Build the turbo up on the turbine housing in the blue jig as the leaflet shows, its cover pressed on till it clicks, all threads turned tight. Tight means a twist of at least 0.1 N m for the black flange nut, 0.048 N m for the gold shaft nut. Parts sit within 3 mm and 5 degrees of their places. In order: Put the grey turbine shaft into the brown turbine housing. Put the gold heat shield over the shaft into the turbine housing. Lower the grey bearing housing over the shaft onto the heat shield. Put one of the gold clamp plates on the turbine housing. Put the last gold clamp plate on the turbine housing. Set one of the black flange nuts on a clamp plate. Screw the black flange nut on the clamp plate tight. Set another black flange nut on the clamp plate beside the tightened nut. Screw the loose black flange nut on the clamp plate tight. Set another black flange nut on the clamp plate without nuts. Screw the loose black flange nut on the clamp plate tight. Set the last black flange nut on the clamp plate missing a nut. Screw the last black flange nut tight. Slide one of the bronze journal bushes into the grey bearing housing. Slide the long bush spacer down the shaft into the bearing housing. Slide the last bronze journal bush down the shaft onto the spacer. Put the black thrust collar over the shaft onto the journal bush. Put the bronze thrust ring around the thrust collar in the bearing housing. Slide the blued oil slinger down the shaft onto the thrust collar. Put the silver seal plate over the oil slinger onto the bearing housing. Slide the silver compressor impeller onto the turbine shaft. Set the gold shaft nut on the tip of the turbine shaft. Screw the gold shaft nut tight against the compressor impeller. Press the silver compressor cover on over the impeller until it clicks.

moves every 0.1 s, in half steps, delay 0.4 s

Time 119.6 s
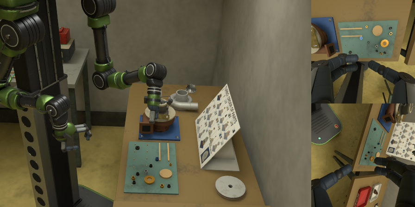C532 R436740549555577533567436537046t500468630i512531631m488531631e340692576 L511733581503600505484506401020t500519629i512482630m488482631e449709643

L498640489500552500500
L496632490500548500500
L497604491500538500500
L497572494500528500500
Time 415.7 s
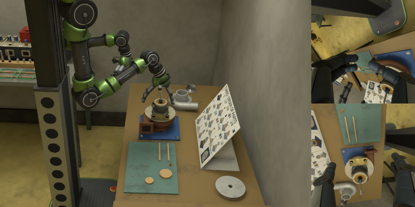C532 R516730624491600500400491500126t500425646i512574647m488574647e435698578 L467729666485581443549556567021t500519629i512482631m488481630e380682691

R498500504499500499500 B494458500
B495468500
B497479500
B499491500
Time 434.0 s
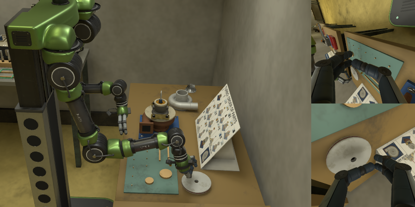C532 R559780552548578540517447583001t500515630i512533647m488533646e449737538 L477771609518560422504579562000t500485630i512467647m488467647e381727653

R505492479567602528500 L620506438454410559500
R505490479565600535500 L621504442455410563500
R506488478564598542500 L621504445457412568500
R508488479563596548500 L619504446459414574500
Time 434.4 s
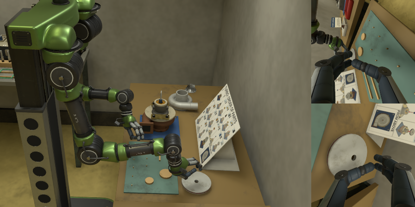C532 R560778549569565532557424531001t500515630i512533647m488533646e446738536 L495771594547545424459587526000t500485630i512467647m488467647e394732657

R509488478562594555500 L618502448462416576500
R509488478561590563500 L615502448463420581500
R511488476558584571500 L612500450464422582500
R511488476557578578500 L611500452466426587500
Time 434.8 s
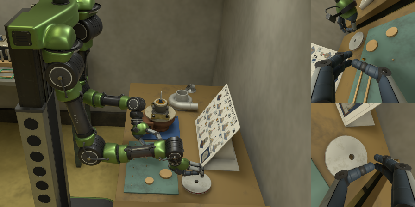C532 R561777545571569515568438462001t500515630i512533647m488533646e448737535 L517772584567549443430566474000t500485630i512467647m488467647e413738653

R511490476552568583500 L608500457471428590500
R509490478547558582500 L605500460475432594500
R506492483537544569500 L595500464480438595500
R503492489526530552500 L585500468484446591500
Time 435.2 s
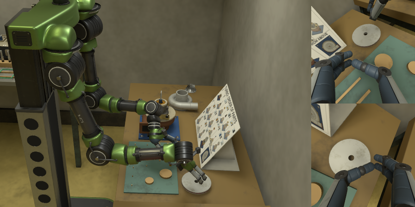C532 R563776541549587510547483414001t500515630i512533647m488533646e459734532 L537774575562569463433521428000t500485630i512467647m488467647e436739643

R499494496514516530500 L563498477490458575500
L543498485495470554500
L519498494498484530500
hold
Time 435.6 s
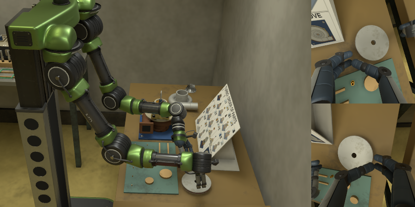C532 R564775537510596526510525404001t500515630i512533647m488533646e476726525 L555775567530591470469479407000t500485630i512467647m488467647e464731632

R497498503
hold
hold
hold
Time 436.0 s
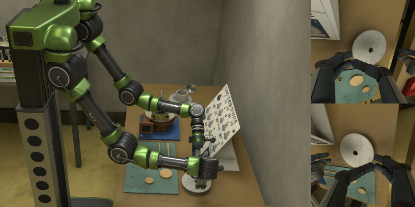C532 R564774537499595532500532405001t500515630i512533647m488533646e480723523 L564775563501595469499469405000t500485630i512467647m488467647e482719627

hold
R497500503 L498498504
hold
hold
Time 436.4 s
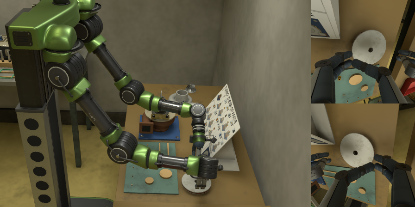C532 R564774537499595532500532405001t500515630i512533647m488533646e480723523 L564775563500595469500469405000t500485630i512467647m488467647e483719627

hold
R500510503 L497508503
R500522503 L497522503
R500544503 L497542503
R500558503 L497558503
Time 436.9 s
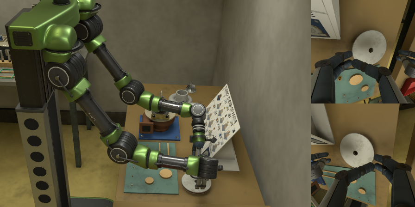C532 R564775537500595531500531405001t500515630i512533647m488533646e480723523 L564775564500595469500469405000t500485630i512467647m488467647e483719627

R500564506 L499562501
R498556507 L499556499
R498538513 L497538491
R497522517 L496522487
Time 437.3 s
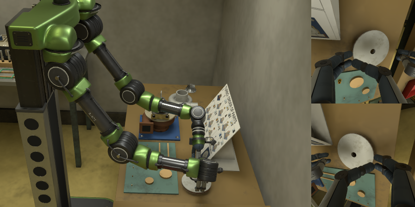C532 R564780537499595532500532405001t500515630i512533647m488533646e481722523 L564780564500595469499469405000t500485630i512467647m488467647e483719627

R496508520 L498506483
R496502520 L498500486
R497498517i500498500m500497500 L496498487
R498500515i500494499m500494500 L496498490i500505500m500505500
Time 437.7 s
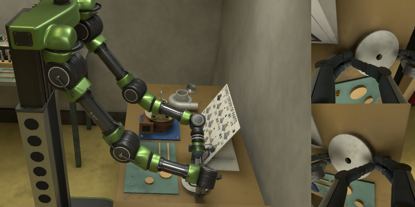C532 R565789538499595532500532405001t500515630i512533647m488533646e483721523 L564789563500595469500469405000t500485630i512467647m488467647e486716626

Ri500490499m500489500 Li500509499m500510499
R497500511i500485498m500484499 L496500493i500514498m500515498
Ri500481497m500480498 Li500518497m500519497
Ri500478496m500477496 Li500521496m500523496
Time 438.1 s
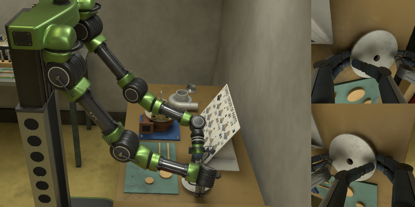C532 R565789540500595531500531405005t500515630i512537647m488538647e482721524 L565789561500595469500469405005t500485630i512463647m488462647e487715624

hold
hold
L495494488
R495496515i500497500m500497499 L495492488
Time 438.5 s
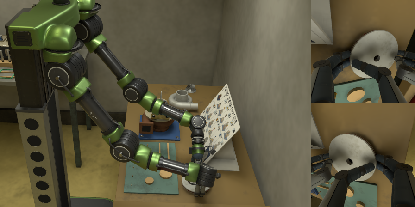C532 R565789540500595530500530405004t500515630i512536647m488536647e482721524 L565790561500595470500470405004t500485630i512464646m488464646e488714624

R495492515i500496499m500495498 L495490488
R495490515i500494499m500493498 L495486488
R495486513i500486498m500485497 L496480490
R497480511i500478497m500477496 L496474490
R497474511 L495472491
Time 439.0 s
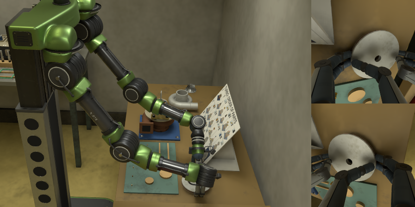C532 R565789540500595530499530405005t500515630i512537647m488537647e482721524 L565790561500596470500470404001t500485630i512467646m488467647e487715624

R498474513 L495472491
R497478514 L495476491
R498484515 L496480490
R497490514 L498486489
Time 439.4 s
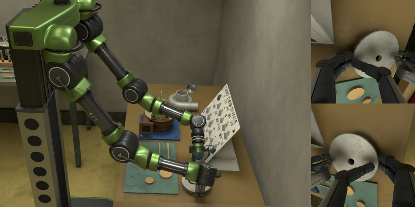C532 R565788540500595530499530405008t500515630i512540647m488540646e481722525 L565788561500595470500470405000t500485630i512469646m488469646e487715624

hold
R497494514
hold
hold
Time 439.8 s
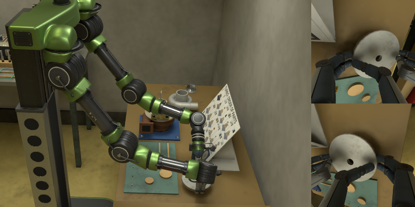C532 R565785540500595530499530405006t500515630i512538647m488538646e481722525 L564785561500595470500470405000t500485630i512469646m488469646e485716625

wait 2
R497496514503500497500
L495490488497500497500
hold
R495496515503498497500 L495492488496500496500
hold
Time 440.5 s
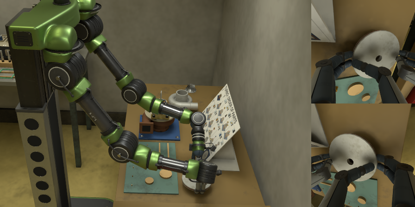C532 R565784540500595530499530405006t500515630i512538647m488538646e481722525 L565785561500595470500470405000t500485630i512469646m488469646e486716625

R495496515503498497500
hold
hold
hold
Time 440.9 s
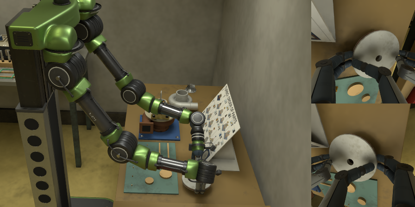C532 R565784540501595530500530405006t500515630i512538647m488538646e480723525 L565785561501595470500470405000t500485630i512469646m488469646e485717625

R497492514 L495488488
R497482514e506484503 L495478488e506482495
R497466514e506468503 L495462488e506464495
R497448514e504452504 L496444490e506448495
R495436515e503446503 L496430490e504444496
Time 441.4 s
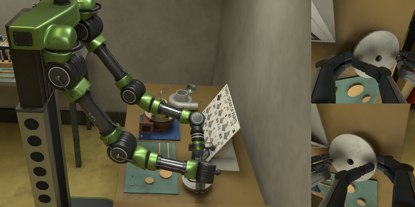C532 R565784540502595530500530405006t500515630i512538647m488538646e479723525 L565785561502595470500470405000t500485630i512469646m488469646e484717625

R495434515e503446503 L496430490e504442496
R495438515e506446503 L498434489e506442495
R498444515e506446503 L498442489e507442493
R498446515e506446503 L498444489e506444495
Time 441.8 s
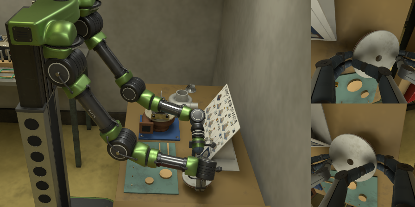C532 R565779540502595530500530405006t500515630i512538647m488538646e479720525 L564779561502595470500470405000t500485630i512469646m488469646e484714625

R499444514e506446503 L495442488e506444495
R497444514e506446503 L495440488e506444495
R497446514e506446503 L495442488e506442495
R497448514e506446503 L495444488e507442493
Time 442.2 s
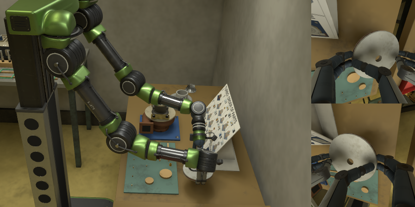C532 R564769540502595530500530405006t500515630i512538647m488538646e479711525 L565769561502595470500470405000t500485630i512469646m488469646e484705625

R498452515e507446502 L496448490e509440495
R498460515e508446503 L498456489e510442493
Re507464502 Le510458493
hold
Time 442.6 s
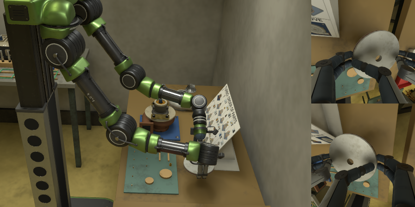C532 R564760540502595530500530405006t500515630i512538647m488538646e479702525 L564761561502595470500470405000t500485630i512469646m488469646e484697625

hold
hold
hold
hold
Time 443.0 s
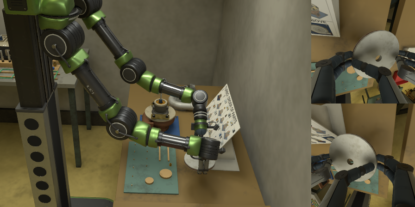C532 R565755540502595530500530405006t500515630i512538647m488538646e479694525 L565755561502595470500470405000t500485630i512469646m488469646e484688625

hold
B499506497
B498516492
B497529485
B497540480
B496551475
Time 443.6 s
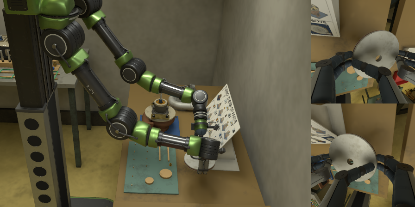C532 R565755540502595530500530405006t500515630i512538647m488538646e479694525 L565755561502595470500470405000t500485630i512469646m488469646e484688625

B495558471
B495564468
B495567467
B495568466
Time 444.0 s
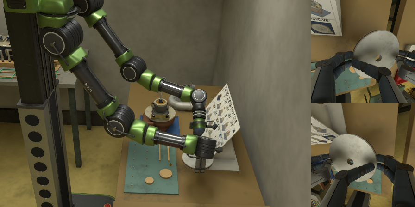C532 R562755543503595530497531405006t500515630i512538647m488538646e475694533 L562755565501595470496470405000t500485630i512469646m488469646e484688633

B495566466
B496563468
B496558471
L493492487 B496550475
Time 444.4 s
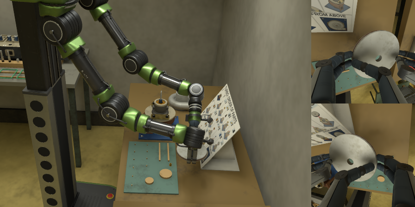C532 R555754557506595529488530405006t500515630i512538647m488538646e469694553 L558755579498595470488470405000t500485630i512469646m488469646e486688652

B496541479
B497530484
B498518490
hold
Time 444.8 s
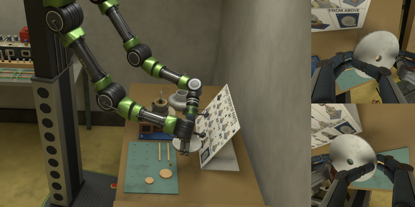C532 R550754570509595529479530407006t500515630i512538647m488538646e463694574 L555755591495595470479470407000t500485630i512469646m488469646e490688671

hold
hold
hold
hold
